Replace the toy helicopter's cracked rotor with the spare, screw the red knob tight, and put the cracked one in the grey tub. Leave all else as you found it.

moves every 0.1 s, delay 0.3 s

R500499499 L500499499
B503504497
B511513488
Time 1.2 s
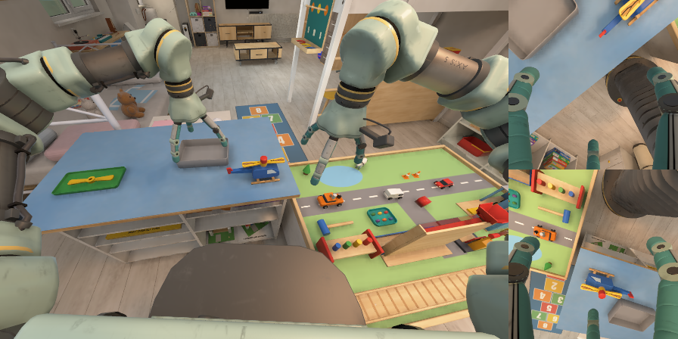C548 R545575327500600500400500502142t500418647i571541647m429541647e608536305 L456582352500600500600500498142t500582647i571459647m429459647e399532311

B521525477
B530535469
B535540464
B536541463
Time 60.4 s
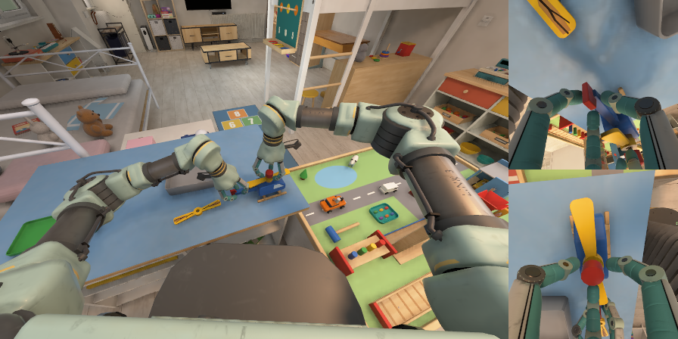C548 R515615353500600499485499401040t500472647i524514646m476514647e576547320 L485628341532594512465500594025t500520646i518489646m482490647e403586306

R500498499500425500500 Lt500501500
R500498498500425500500
R501499499500425500500
R501499499500425501500
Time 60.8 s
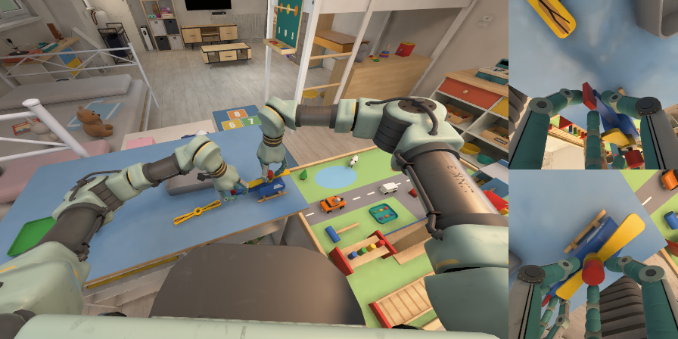C548 R513620353500600500567499425040t500472647i524514646m476514647e574547320 L483633341532594512466500594025t500520646i518489646m482490647e401590307

R501499499500425501500 Lm499500500
R501499499500425500500
R501498499500425500500
R500498499500438500500
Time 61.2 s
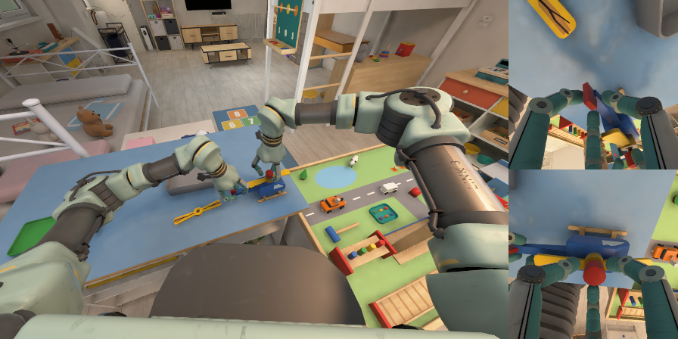C548 R513620353500600500600500505040t500472647i524514646m476514647e573543320 L484633341532594512466500594026t500521646i518489646m482490647e402590307

R500499498500462500500
hold
hold
R501498499
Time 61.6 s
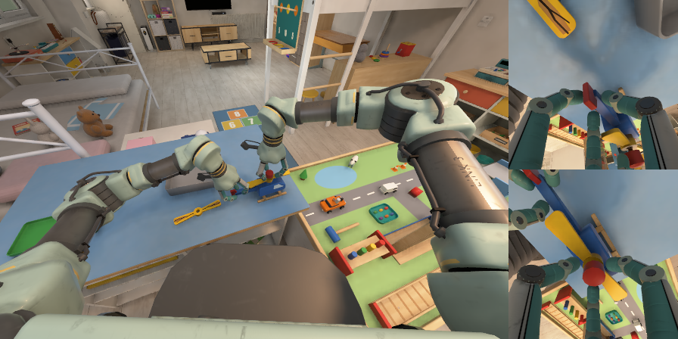C548 R513620353500600500556500583040t500472647i524514646m476514647e572540320 L483633341532594512466500594026t500521646i518489646m481490647e401590307

hold
Rt500505500i497498500m504497500
Rt500506500i496498500m505497500
R501499500t500506500i496498500m505497500
Rt500506500i496498500m505497500
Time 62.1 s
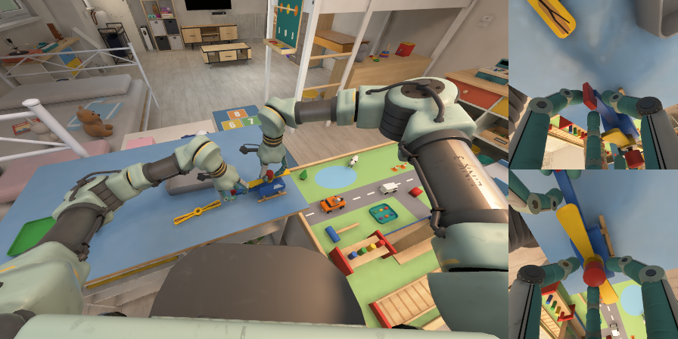C548 R513620353500600500550500587040t500472647i524514646m476514647e572540320 L484633341532594512466500594026t500521646i518489646m481490647e401590307

Rt500506500i496498500m505497500
Rt500501499i496498500m503498499
Rt500503499i499499500m503498499
Rt500506497i494497497m508496496
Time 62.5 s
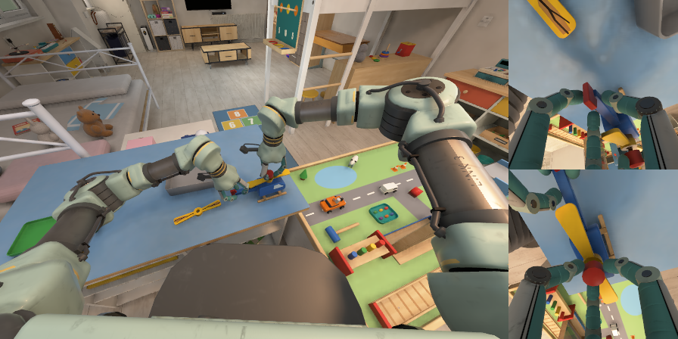C548 R513620353500600500550500587028t500479647i520511646m481511647e572540320 L484633341532594512466500594026t500521646i518489646m481490647e401590307

Rt500510496i490494495m512493494
Rt500512495i488493494m515492493
R501498499500504500500m514492493
R501498499500523500500
R501498499500546500500
R500498498500563500500
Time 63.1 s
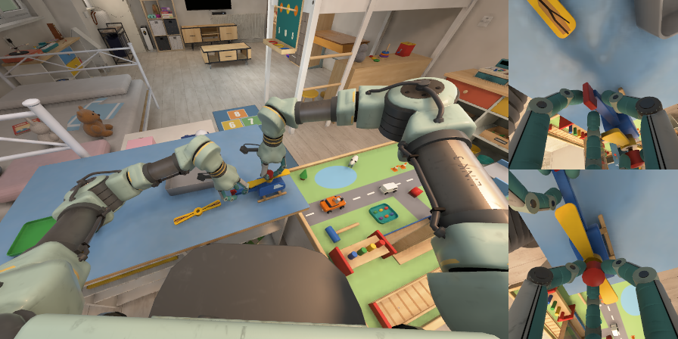C548 R513620353500600500550500587024t500481647i518510646m483510647e572540320 L484633341532594512466500594026t500521646i518489646m481490647e401590307

R500498498500570500500
R500498498500572500500e502514501
R500498499501572500500
R501498499501572500500
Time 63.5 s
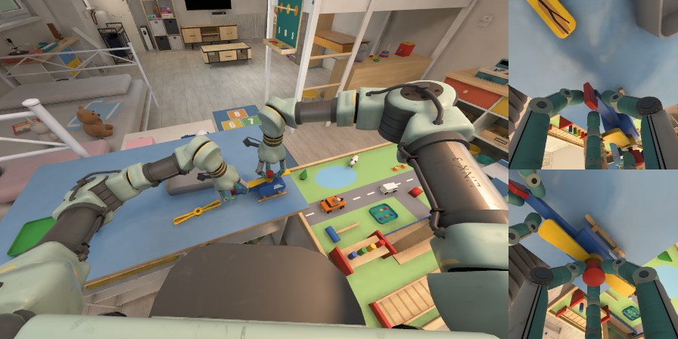C548 R513620353500600500587500549023t500481647i518510646m483511647e572541320 L484633341532594512466500594026t500521646i518489646m481490647e402590307

R501498499500572500500t500510496i487495494m513490493
R501498499500572500500
R501498499500572500500
R500499498500572500500
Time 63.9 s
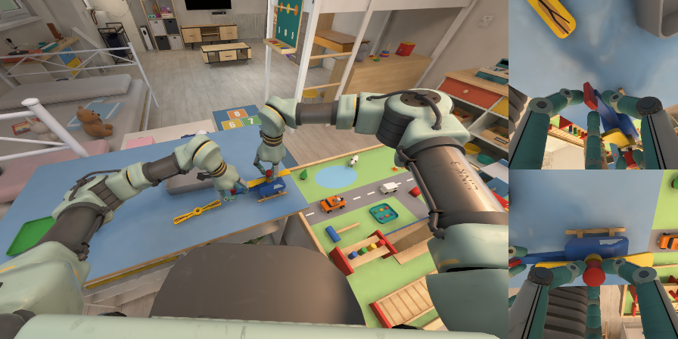C548 R515615353500600500591500458023t500481647i518510646m483510647e575541320 L485628341532594512465500594026t500521646i518489646m481490647e403586306

R500499498500572500500
R500498499500572500500
R500498499500572500500
R500498499500572500500
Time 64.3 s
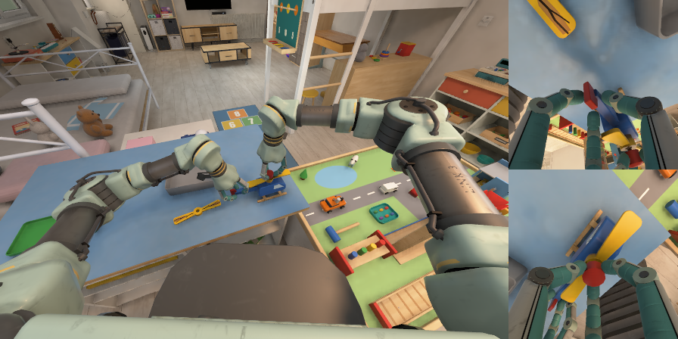C548 R515615353500600500528500404023t500481647i517510646m483510647e576545320 L485628341532594512465500594026t500521646i518489646m481490647e403586306

R500499498500572500500
R501498498500572500500
R501499499500572500500
R501498499500572500500
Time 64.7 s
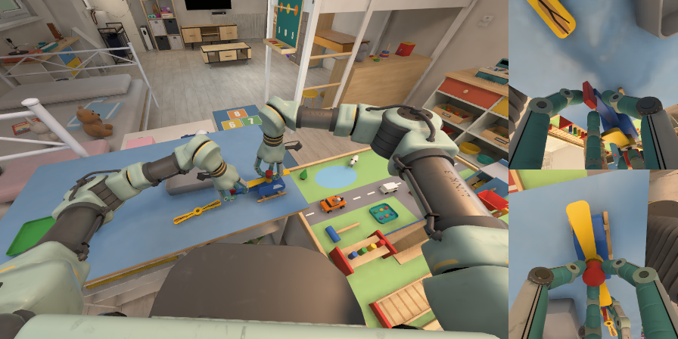C548 R515615353500600500455500411023t500481647i517510646m483510647e577548320 L485628341532594512465500594026t500521646i518489646m481490647e403586306

R500498499500572500500e498521499
R500498499500572500500
R500499499500568500500
R501498499500548500500
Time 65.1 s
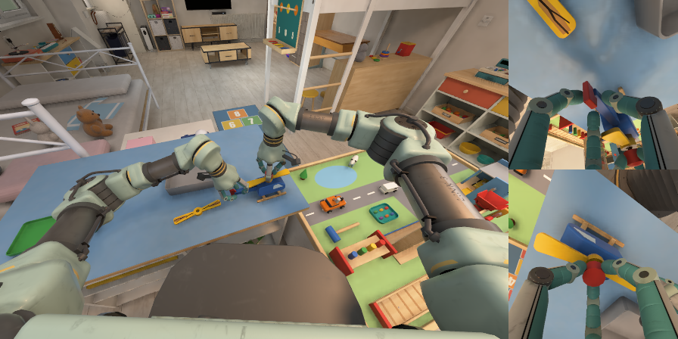C548 R515616353500600500403500475023t500481647i517510646m483510647e577553320 L485628341532594512465500594026t500521646i518489646m481490647e403586306

R501498498500526500500
hold
hold
hold
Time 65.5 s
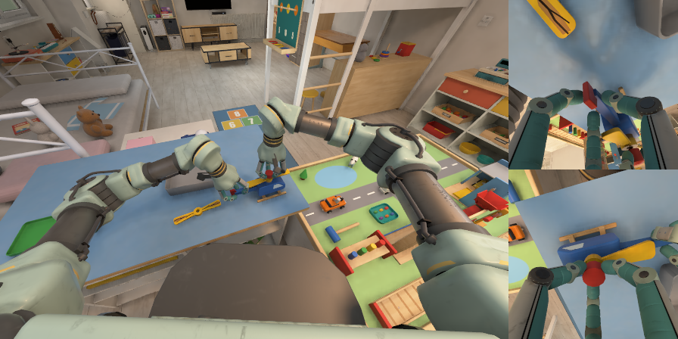C548 R513620353500600500412500547023t500481647i517510646m483510647e575564319 L483633341532594512466500594026t500521646i518489646m481490647e401590307

R500498499
R500498499500498500500t500505498i494497497m507495497
R500498499500497500500t500501500i499500500m501500500
R500498499500490500500t500499500i501501500m499501500
R501498499500480500500t500497500i502501500m498501500
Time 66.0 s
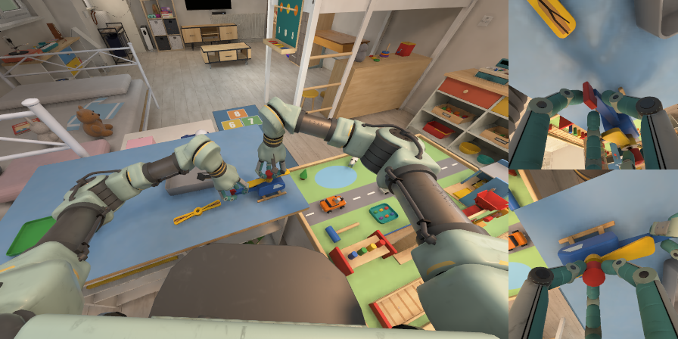C548 R513620353500600500413500549023t500481647i517510646m483510647e575564319 L484633341532594512466500594026t500521646i518489646m481490647e401590307

R500499499500464500500t500496499i503502499m497502499
R500499499500447500500t500492499i506503500m494504499
R500499499500435500500t500494499m495503499
R500498499500428500500t500497500i503501500m497502500
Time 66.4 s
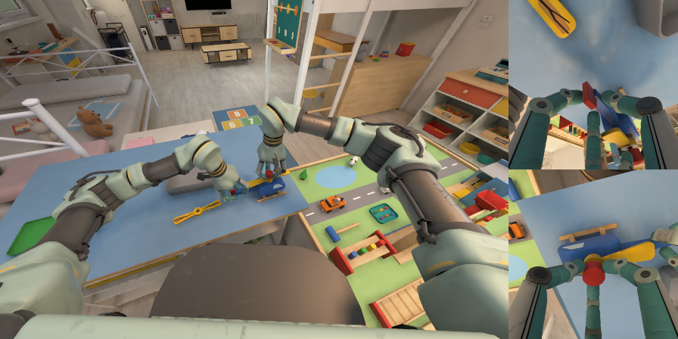C548 R513620353500600500406500535029t500478647i519512647m480511647e575563320 L483633341532594512466500594026t500521646i518489646m481490647e401590307

R501498499500426500500i501500500
R500498499500425501500
R500498499500425501500
R500498499500425500500
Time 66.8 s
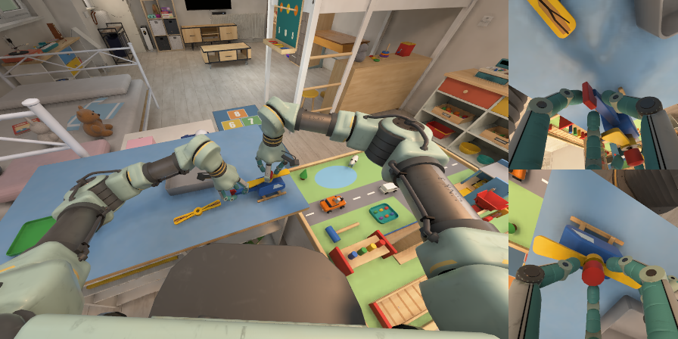C548 R513620353500600500408500461040t500472646i524514646m476514646e575558320 L484633341532594512466500594026t500521646i518489646m481490647e401590307

R500498499500425500500
R501499499500425500500
R501499499500425500500
R501499499500426500500
